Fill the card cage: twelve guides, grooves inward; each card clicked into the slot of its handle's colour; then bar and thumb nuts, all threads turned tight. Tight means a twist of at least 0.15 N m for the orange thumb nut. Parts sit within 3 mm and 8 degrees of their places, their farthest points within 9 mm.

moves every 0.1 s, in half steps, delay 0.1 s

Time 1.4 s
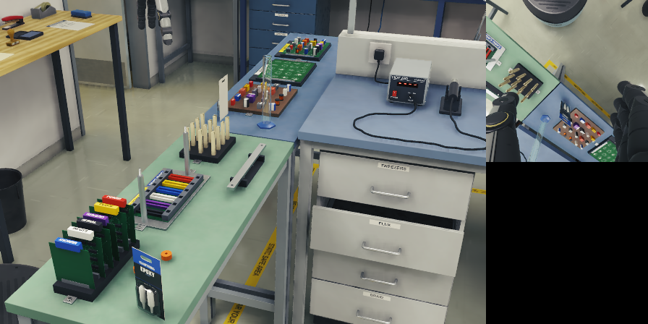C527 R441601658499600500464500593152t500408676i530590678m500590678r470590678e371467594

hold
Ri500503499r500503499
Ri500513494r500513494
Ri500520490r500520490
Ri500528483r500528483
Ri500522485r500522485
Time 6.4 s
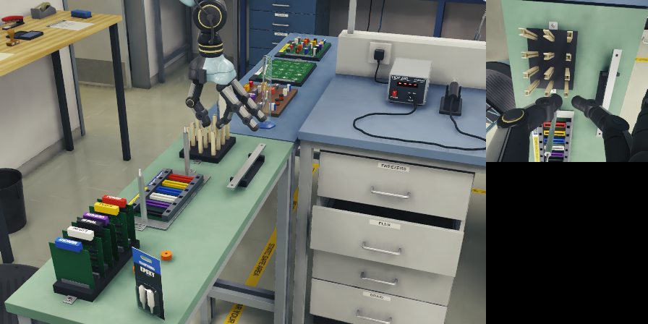C527 R480647603500600500594500467014t500480676i530623659m500518678r470623659e404489598

hold
R502498501502500501500
hold
R501500498
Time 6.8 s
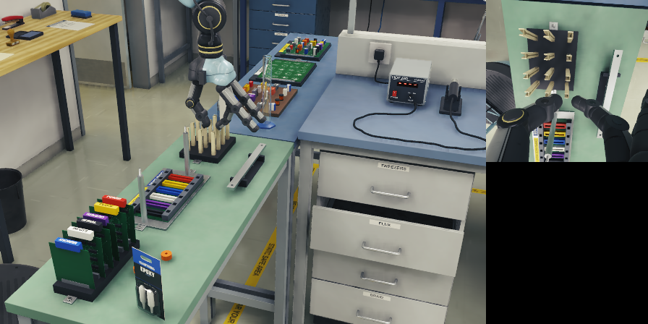C527 R480647603499600500594501467014t500480676i530623659m500518678r470623659e405490598

R498504499
R498508499
R500516500
R500522500
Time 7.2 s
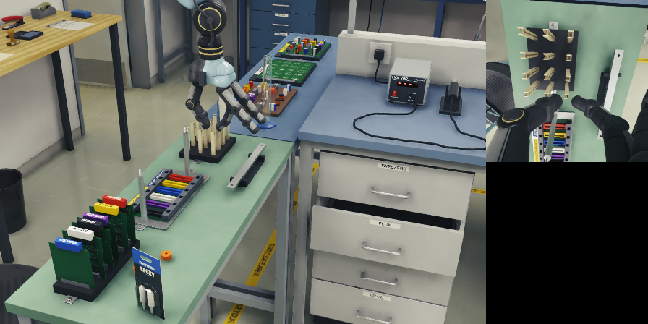C527 R480648603499600500594501467014t500480676i530623659m500518678r470623659e405490597

R500526500
R500522500
R500516500t500503500i500502498m500497500r500502498
R500510500t500505500m500495500
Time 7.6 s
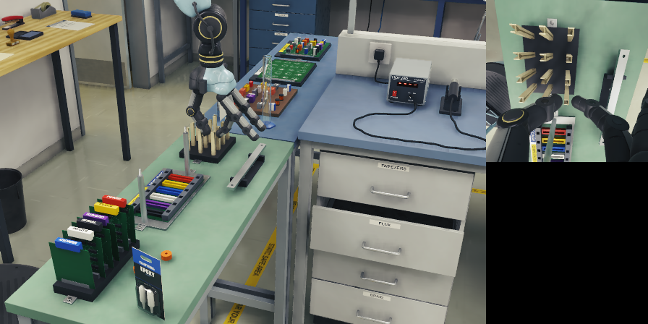C527 R480653603499600500594501467014t500480676i530623659m500518678r470623659e408493598

R498506499t500505500
Rt500505500m500495500
Rt500502500m500499500
Rt500510496i500501499m500484493r500501499
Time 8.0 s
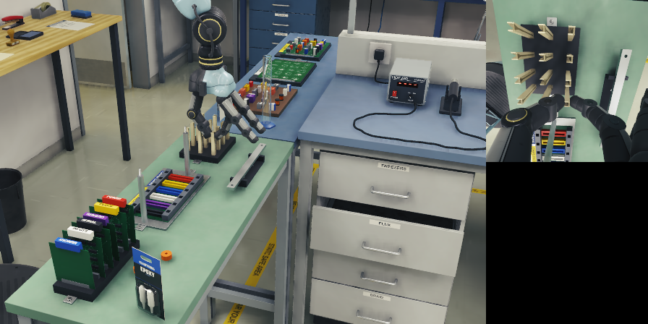C527 R480654603499600500594501467005t500485676i530622660m500514678r470622660e409493598

Rt500520489i500498502m500468482r500498502
R500494500t500530483i500494505m500456471r500494505
R500478500i500492506r500492506
R501454498500498500500i500492506r500492506
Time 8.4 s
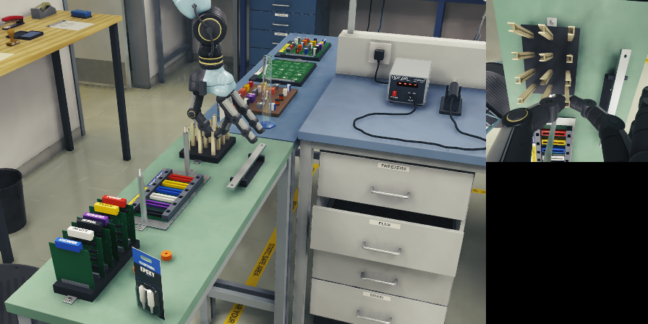C527 R480653603499600500594501467001t500487675i530618663m500511677r470618663e409493598

R497428496500492500500i500494504r500494504
R493408492500476500500i500498501r500498501
R487398482500454500500
R480402472498436499500
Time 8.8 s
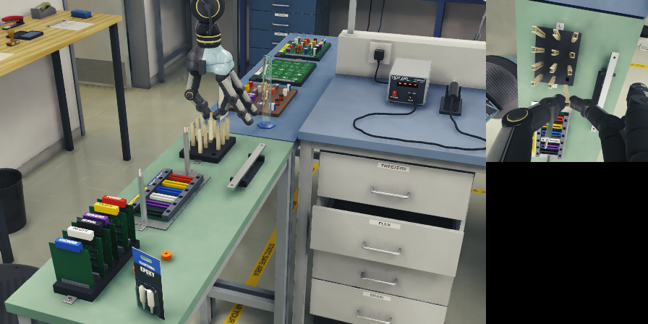C527 R479637601500600501598500479001t500487675i530605672m500511677r470605672e401486595

R476418463498422499500i500504498r500504498
R471436459500416500500
R470452456500418500500
R467464454500420500500
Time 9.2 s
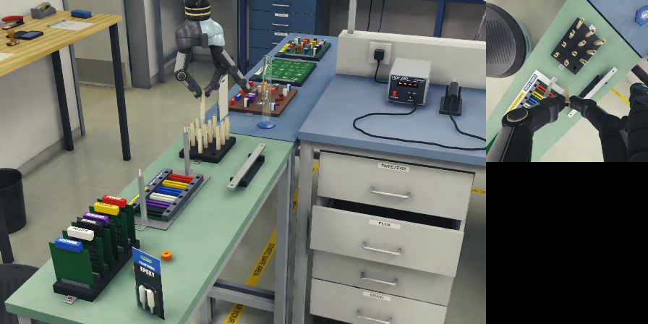C527 R473621594501600501593499536001t500487675i530607671m500511677r470607671e388475584

R467472454500422500500i500499500r500499500
R466480452501422503500
R466486452501424503500i500497502r500497502
R464492451500424500500i500495503r500495503
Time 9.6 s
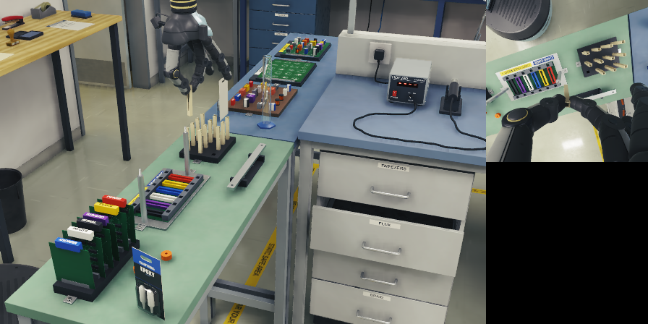C527 R466616584500600502558498581001t500487675i530606671m500511677r470606671e380470574

R464494451500424500500
R464498451500422500500i500498501r500498501
R464504451502422501500i500499500r500499500
R465508449502424501500
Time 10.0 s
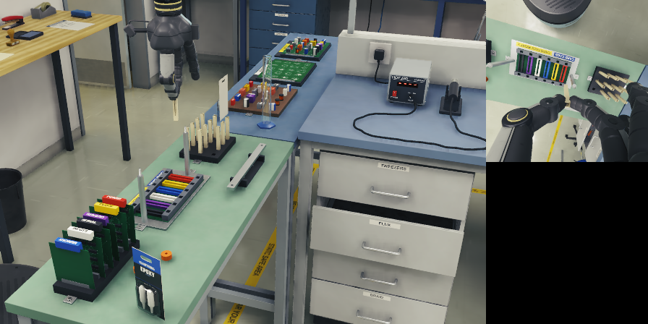C527 R458615573500600503505497600001t500487675i530602673m500511677r470602673e374468566

R467512450500424500500i500498501r500498501
R468520453500422500500i500496502r500496502
R465530454499420502500
R465542454501418503500
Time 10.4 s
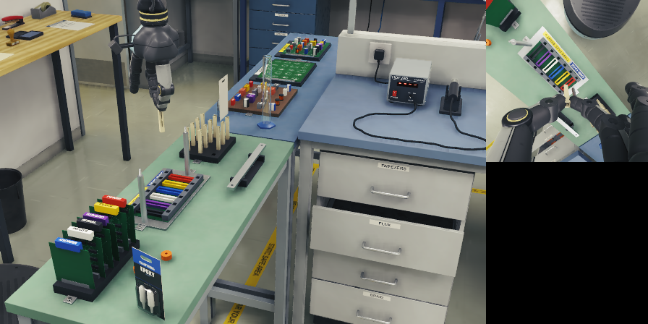C527 R451618563498600503450496587001t500487675i530599675m500511677r470599675e370467558

R467562454501418503500
R472580462500426500500
R480592472500442500500i500498500r500498500
R487590485500460500500
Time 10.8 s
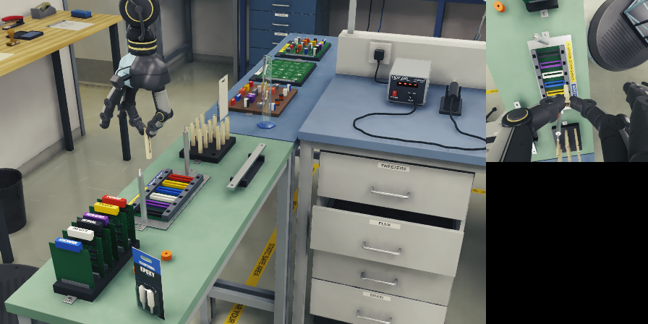C527 R444632554496600502411495546001t500487675i530598675m500511677r470598675e375471548

R495574493500480500500i500498501r500498501
R496552498
R497532501498500499500
R500518500
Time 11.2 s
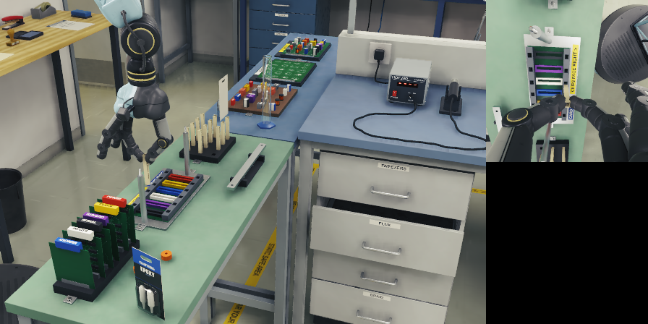C527 R443647553495600502406494534001t500487675i530595676m500511677r470596676e385479541

hold
R500500500500500500500
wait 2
R500502500
R499506502
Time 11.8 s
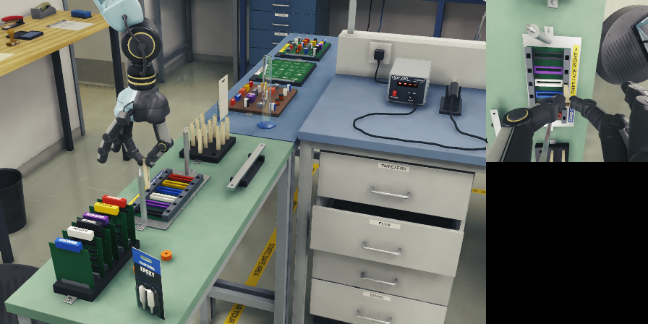C527 R443648553495600502406495534001t500487675i530595677m500511677r470595676e387480542

R499510502
R499510502
R500510500
R501512498
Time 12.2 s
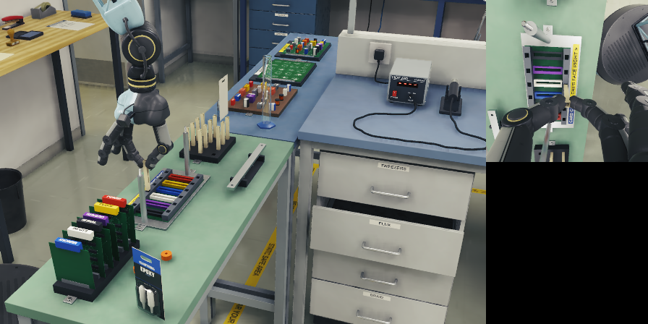C527 R443650553495600502406495534001t500487675i530595677m500511677r470595676e389481542

R501512498502500501500
R501516498
R499522497
R498524499
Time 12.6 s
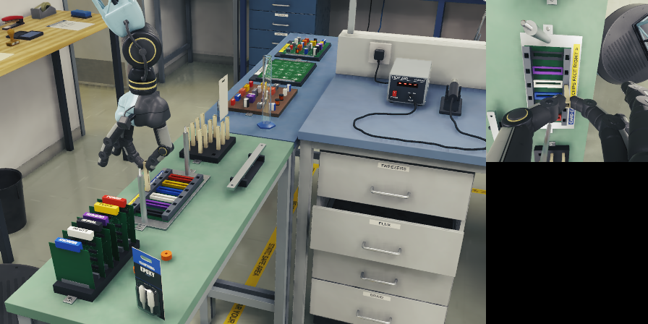C527 R443651553495600502406494534001t500488674i530595677m500512677r470595676e390482541

R502500501
hold
R499504502
hold
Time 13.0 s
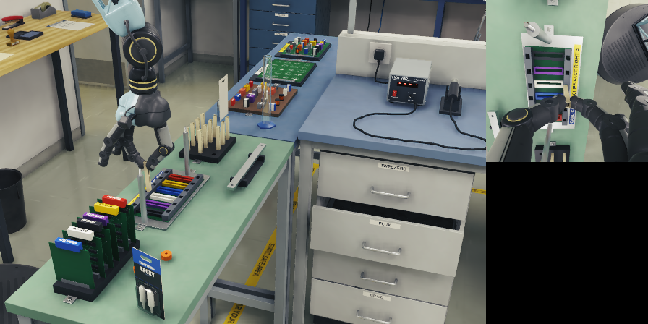C527 R444651552495600502406494534001t500488674i530595677m500512677r470595676e389482540

hold
hold
R498496499
R498492499
R499490502
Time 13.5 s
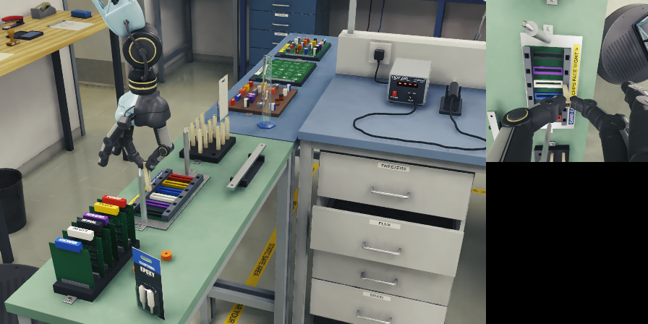C527 R443650553495600502406494534001t500488674i530595677m500512677r470595676e389482540

R499490502
hold
R501496498
hold
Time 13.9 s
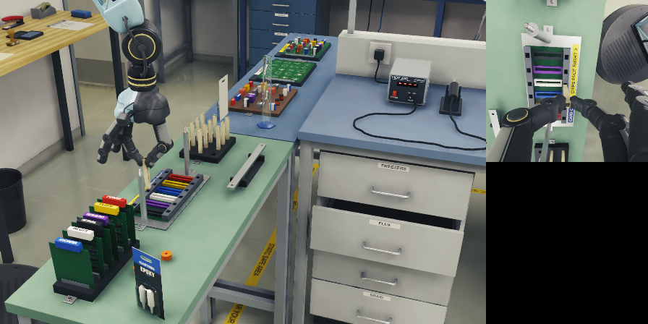C527 R443649553495600502406494534001t500488674i530595677m500512677r470595676e388481541

hold
hold
R498502499
R498508499501500503500
R497510501
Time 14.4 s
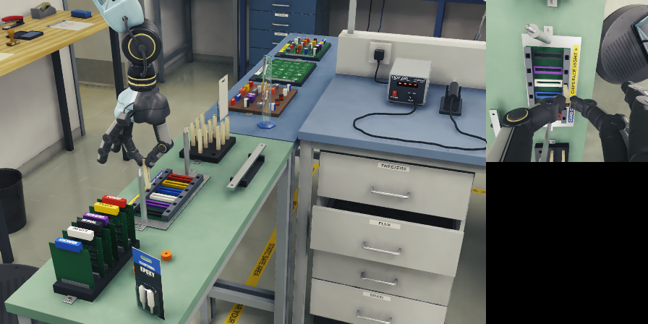C527 R443649553494600502406494534001t500488674i530595677m500512677r470595676e388481540

R500512500
R500510500
R503512499501498503500
R503512499502498505500
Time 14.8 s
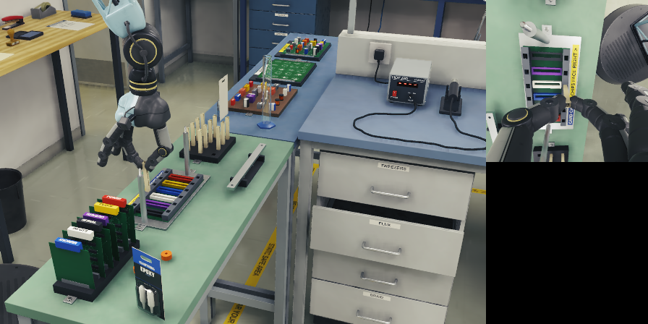C527 R443651552493600503406493533001t500488674i530595677m500512677r470595676e390482540

R503514499
R500516500
R497520501
R498522499
